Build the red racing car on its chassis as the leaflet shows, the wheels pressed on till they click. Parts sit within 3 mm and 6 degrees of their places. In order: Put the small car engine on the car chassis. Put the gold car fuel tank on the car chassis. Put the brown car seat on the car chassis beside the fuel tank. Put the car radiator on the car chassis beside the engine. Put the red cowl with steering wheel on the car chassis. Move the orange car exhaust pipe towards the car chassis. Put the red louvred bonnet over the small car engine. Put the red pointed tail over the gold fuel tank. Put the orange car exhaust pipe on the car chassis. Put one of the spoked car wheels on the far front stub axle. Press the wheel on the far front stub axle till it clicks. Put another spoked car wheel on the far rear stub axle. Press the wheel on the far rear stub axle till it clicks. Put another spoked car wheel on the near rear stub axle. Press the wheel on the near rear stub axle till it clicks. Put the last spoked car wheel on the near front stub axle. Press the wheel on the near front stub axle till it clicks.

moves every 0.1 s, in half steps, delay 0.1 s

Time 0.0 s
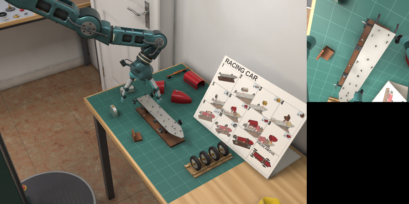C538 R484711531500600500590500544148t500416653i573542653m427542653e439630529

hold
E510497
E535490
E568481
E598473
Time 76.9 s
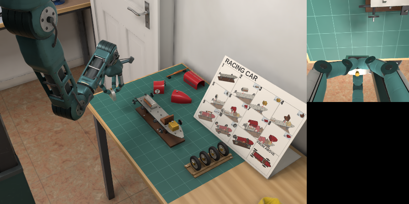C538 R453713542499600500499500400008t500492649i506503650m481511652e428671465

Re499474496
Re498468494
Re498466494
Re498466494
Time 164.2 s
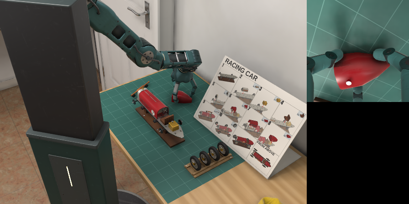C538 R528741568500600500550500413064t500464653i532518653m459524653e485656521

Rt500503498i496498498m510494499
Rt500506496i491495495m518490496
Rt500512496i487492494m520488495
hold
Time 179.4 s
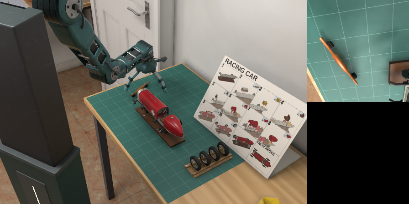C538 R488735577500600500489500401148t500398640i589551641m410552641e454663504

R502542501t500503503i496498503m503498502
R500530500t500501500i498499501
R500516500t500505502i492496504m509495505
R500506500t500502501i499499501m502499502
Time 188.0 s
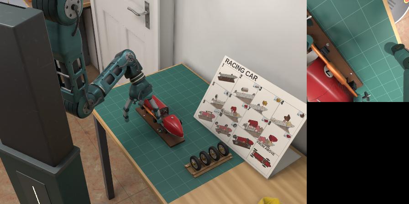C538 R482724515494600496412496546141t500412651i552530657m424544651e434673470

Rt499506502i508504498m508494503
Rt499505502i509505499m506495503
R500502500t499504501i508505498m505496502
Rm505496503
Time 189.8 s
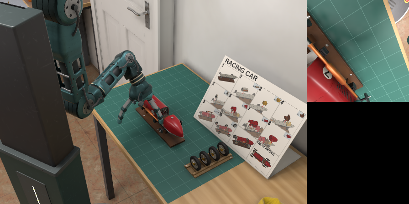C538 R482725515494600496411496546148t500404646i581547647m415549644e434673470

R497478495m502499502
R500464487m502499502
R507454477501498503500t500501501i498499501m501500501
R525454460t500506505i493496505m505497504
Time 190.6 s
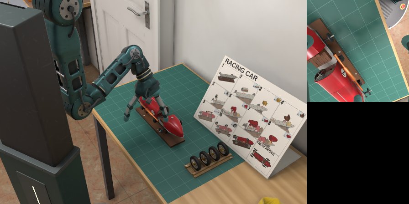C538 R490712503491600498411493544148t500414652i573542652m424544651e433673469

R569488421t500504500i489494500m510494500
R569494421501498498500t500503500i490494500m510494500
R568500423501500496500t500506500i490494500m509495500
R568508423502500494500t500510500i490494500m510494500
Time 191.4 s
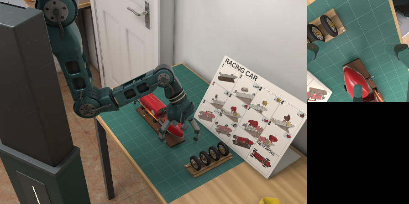C538 R519713470494600501410494544105t500433653i549528653m449529653e443672470

R545560449499504491500t500509500i496498500m504498500
R534556464498504493500t500510500i498499500m503498500
R524542478497502495500t500510500
R512524489t500499500i498499500m503498500
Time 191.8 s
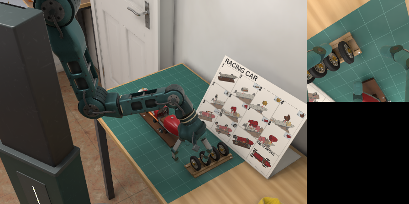C538 R528724458499600501411498546088t500444653i543525653m457525653e448672469

R503510497499500497500t500502499i492495499m508495499
Rt500503500i499500500m501500500
Rt500505499i497498499m503498499
Rt500504500i503502500m496502500
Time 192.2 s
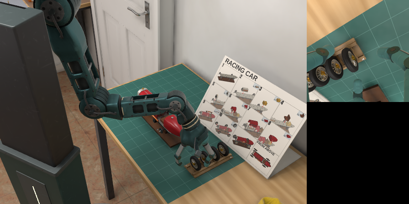C538 R530727457500600500411500546077t500448652i539522652m462522652e448671469

R497508501
R496518501
R496530501500502500500
R497538501
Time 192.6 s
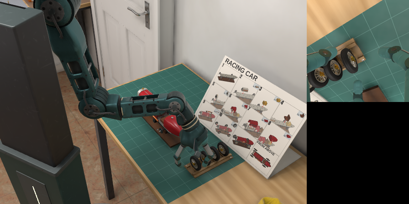C538 R530729457500600500411500546079t500452652i541524652m459524652e448672469

R497534501
R500522500
R500510500
R500504500
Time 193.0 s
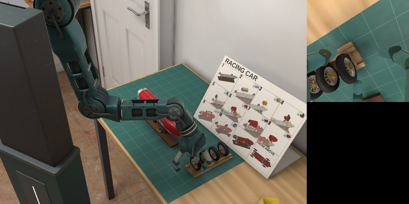C538 R529736457500600500412500547079t500452652i541524652m459524652e448672469

hold
hold
Rt500502500i499499500m501499500
Rt500507500i494496500m506496500
Rt500512500i490494500m510494500
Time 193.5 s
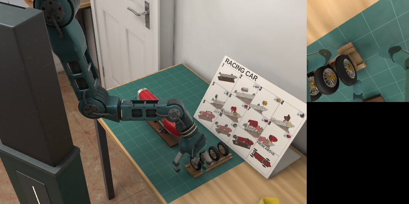C538 R529736457500600500412500547078t500453652i541524652m459524652e448672469

Rt500512500i490494500m510494500
Rt500505500i490494500m510494500
Rt500508498i492495498m510494498
Rt500519494i481489492m524486491
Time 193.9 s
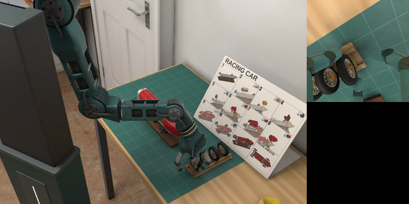C538 R529736457501600500412501547060t500460653i530517652m465520653e448672469

Rt500530488i472484484m535480482
R500500500m535480482
R500492500t500533487i484491491m537478481
R500482500t500532488i496498500
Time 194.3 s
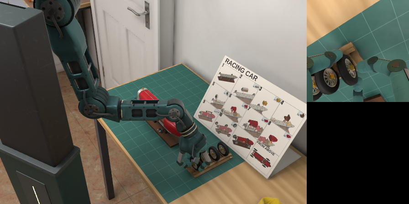C538 R529736457500600500412500547038t500462652i504502638m466520652e448672469

R500474500i501500503
R498474499
R500482500
R500492500i499500500
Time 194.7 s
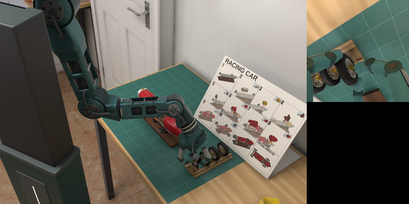C538 R529731457501600500412501547037t500462652i502501640m466520652e447672469

hold
hold
R499486502502500501500
R499470504504502499500
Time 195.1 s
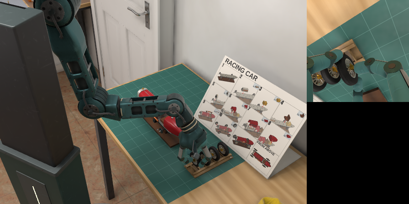C538 R529730457500600500412500547036t500462652i502501640m466520652e447672469

R498456514513510498500
R492450525525520499500
R488452545542532500500
R484458560556542501500
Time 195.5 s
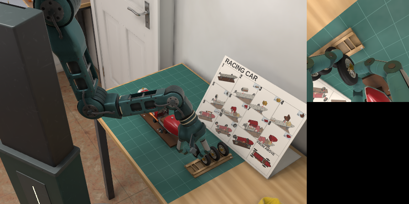C538 R528721461502599514417494555036t500462652i502501640m466520652e447672468

R480464571563550505500
R479466575564554509500
R480468580560558515500
R480468580557560520500
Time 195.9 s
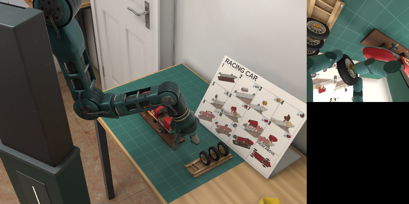C538 R524713478511584553443462572036t500462652i502501640m466520652e444672468

R480468580555562525500
R479468581551562531500
R478468583546564535500
R478472585540566540500
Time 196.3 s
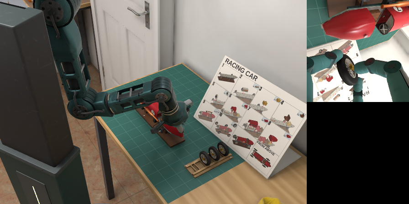C538 R520705496527563573487427567036t500462652i502501640m466520652e439673469

R478478585535566542500
R480486586530564545500
R479494588524566549500
R481504588519566552500
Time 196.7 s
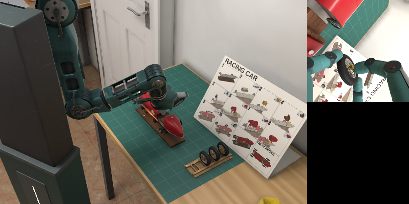C538 R516701514544557570539418542036t500462652i502501640m466520652e435673470

R483514589513566552500
R483520589508564555500
R482528591501562559500
R482532591494560561500
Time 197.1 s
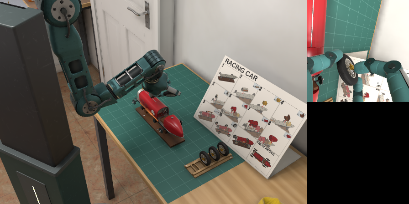C538 R511705532549571551580440506036t500462652i502501640m466520652e440672473

R487536590485556560500
R487538588479552561500
R489536582474546557500
R490536574471538552500
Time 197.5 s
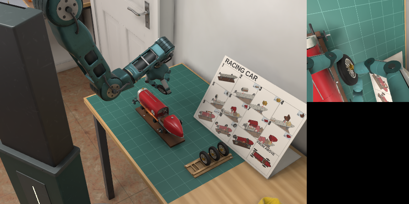C538 R507713550528593524594478475036t500462652i502501640m466520652e456668487

R490538560474532542500
R488540545480526531500
R488542526487518521500
R489542509
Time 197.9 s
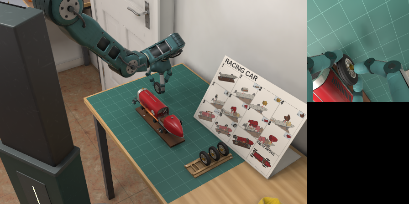C538 R504722562503600503590498456036t500462652i502501640m466520652e471656505

R492538498499502502500
R495526496500500500500
R497514497
R498506499
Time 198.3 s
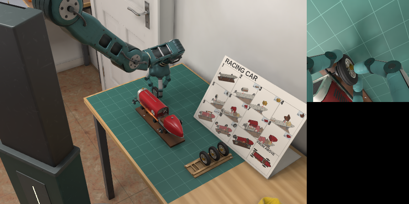C538 R503729562501600501589500454036t500462652i502501640m466520652e473653508

hold
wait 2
R498502499
R496504499498500499500
R496504499
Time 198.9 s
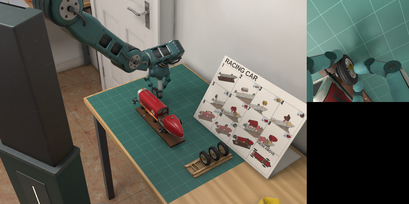C538 R502730562501600502589500454036t500462652i502501640m466520652e473653508

R494500498
R493500496
R493500496m538479480
R495500496
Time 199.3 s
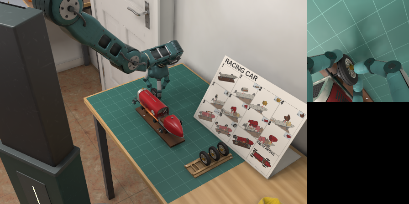C538 R501730561501600501589499454036t500462652i502501640m466520652e472654507

R495500496
R495500496
hold
hold
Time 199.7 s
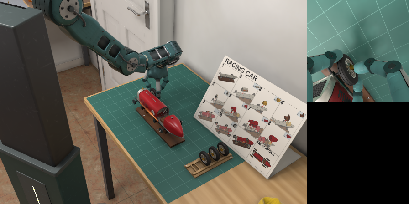C538 R500730560501600501589500454036t500462652i502501640m466520652e471655506

Rt500530489m537480482
Rt500515496m519490494
Rt500499500m500500501
Ri501501500m499500500
Rt500499500i502501501m499501500
Rt500499500i503502501
Rt500498500i503502501m498501500
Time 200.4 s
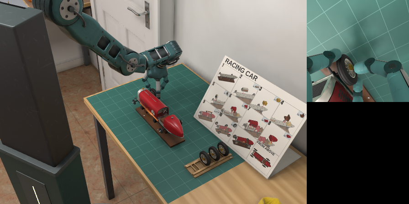C538 R500730560501600501589500454040t500459652i502501640m464521653e471655506

Rt500491500i519511508m493504500
Rt500486499i530517510m489507499
Rt500490500i531518510m492504500
Rt500498500i523513505m498501500
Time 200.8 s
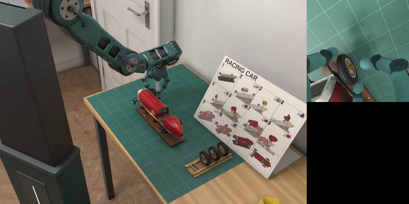C538 R500730560501600501589500454061t500451652i517510647m458524653e470655506

Rt500504500i513508502m502499500
Rt500505500m504498500
R511500505
R522502515499502502500t500501500i500500501m501500500
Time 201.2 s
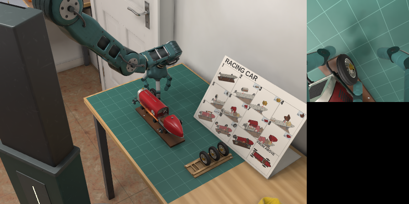C538 R500730560501600501589500454081t500450652i540523652m456525653e470655506

R524502516t500505500i494497500m504498500
Rt500511500i490494500m509495500
Rt500512500i489494500m510494500
Rt500512500i490494500m511494500
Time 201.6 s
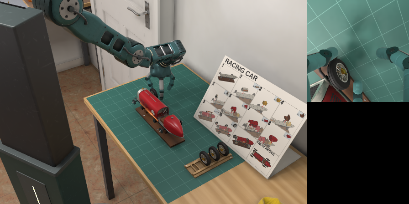C538 R504730563500600500589500454072t500456652i536521653m460523653e476650511

Rt500505500i496497500m510494500
Rt500505500i496498500m505497500
Rt500501500i499499500m501499500
Rt500509497i489494496m509495496
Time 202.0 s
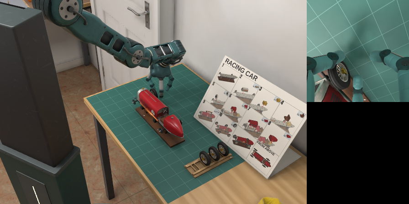C538 R504730562500600500589500454049t500466652i528516653m472516653e475650511

Rt500502500i499500500m502499500
Rt500507498i491495496m510494496
R495500496t500513496i484491493m517490493
R486500491t500498501i504502501m497502501
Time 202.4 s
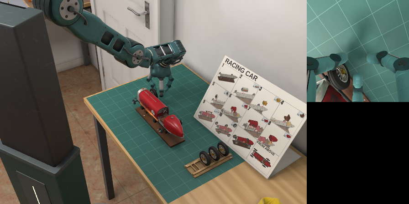C538 R504730563500600500589500454038t500471651i523513651m476514651e475650511

R479500487
R477500487m488507505
R476502484497500501500m492504503
R469504480t500495502i502501501m493504502
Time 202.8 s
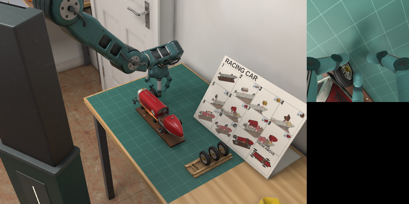C538 R502730561501600501588500453037t500474651i524514652m478513651e472654507

R467504477t500494502
Rt500493502m492505502
R476506484t500492502m491505502
R486506491t500491502m490506502
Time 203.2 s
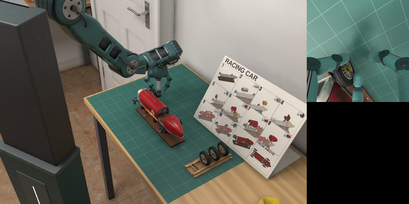C538 R501730561502600502588499453038t500474652i526515653m478513651e469656505

R496506499t500490502m489506502
R507506504t500490502
R509504505m491505502
hold
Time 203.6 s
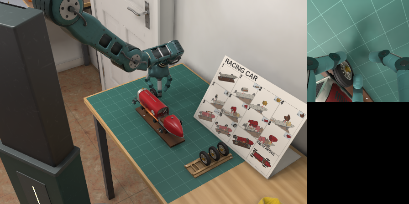C538 R502730562500600500589500453048t500467653i526515653m471517653e473652509

Rt500508498i493496498m508495498
Rt500519494i482490492m522487491
R503500499t500528489i472484484m534481483
R497500497t500498501i506503502m499501501
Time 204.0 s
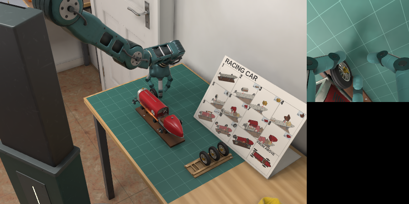C538 R503730562500600500589500454037t500472652i520512651m475514651e474651510

R491500495
R482500490
R477498487
R468502482t500496501m495503501
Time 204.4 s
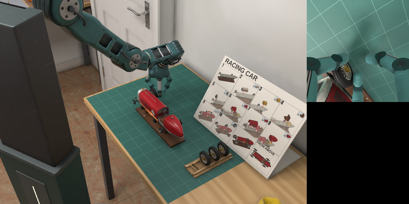C538 R502730561501600500588500453037t500473652i523513652m477513651e472653508

R462504476t500495501m495503501
R460504475t500494501m494503501
R460506475t500493502m493504502
R468506482t500492502
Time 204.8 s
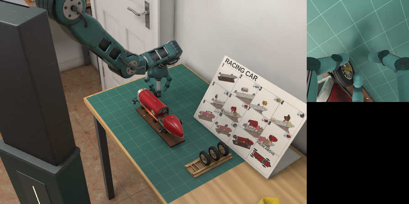C538 R501730561502600502588499452039t500474651i526515653m477513651e469657505

R482506490t500491502m492505502
R494504498t500491502
R506504506t500490502m492505502
R511504505m492505502
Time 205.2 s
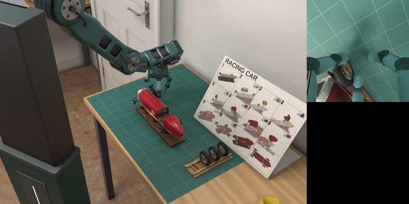C538 R502730561501600500588500453042t500470652i526515653m475514652e472654508

hold
Rt500503500m499500500
Rt500505499m504497499
Rt500505499m505497499
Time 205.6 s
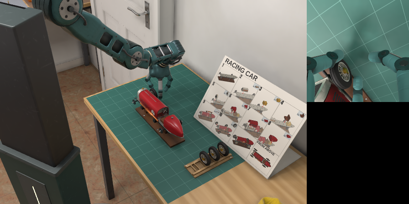C538 R503730562500600500589500454052t500464654i526515653m468519654e474651510

R502492501t500503499m505497499
R506478502
R514464494500504500500
R525452479500510500500i501501500
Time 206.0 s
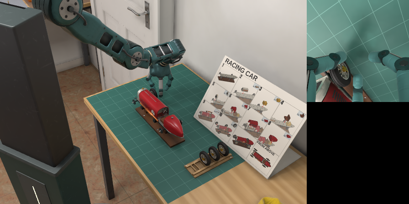C538 R503728562500600500589500453045t500469653i526515653m473516653e474651510

R538450453500516500500t500494500i506503500m495503500
R547458429500524500500t500489500i510506500m490506500
R553468410500530500500t500484500i514508500m486508500
R557476398500532500500i512507500m488507500
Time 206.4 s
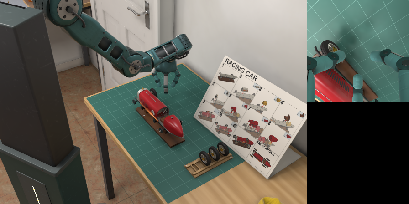C538 R511719553500600500583500443054t500464653i530517653m470517653e474655502

R554480393500534500500
R550480392501534498500t500497500
R546482391501536496500
R543486390502538494500
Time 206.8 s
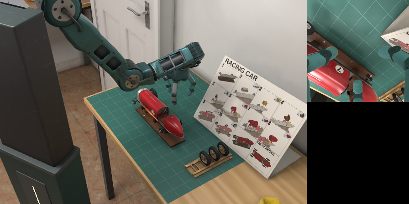C538 R522714531501600501566500425079t500453652i542524653m459524653e474660489

R539494388501536496500
R537504388500534500500
R535516387497532501500
R530528388496528505500
